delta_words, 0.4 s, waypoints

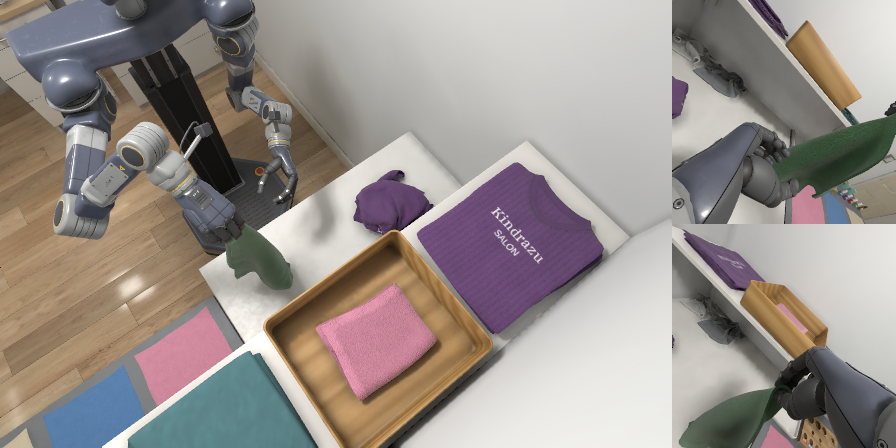R -221 808 318, 13 99 -11, 76 -17 -62, 0, tips 14 43 122, 22 56 125, 4 56 125, -13 51 122, -27 53 109. L -182 993 482, -53 16 -83, -85 -17 51, 33, tips 15 -23 125, 21 -70 126, 4 -71 125, -13 -71 122, -27 -73 110. Base. Camera 1286, 0 93 37, 100 0 0

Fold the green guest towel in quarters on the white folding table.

R right 0t503516493i499489496m500495498r500501500l500501500 L left 56 down 9 near 39 tipaway 0 open 1t500500500m500500500l500500500 B500500500
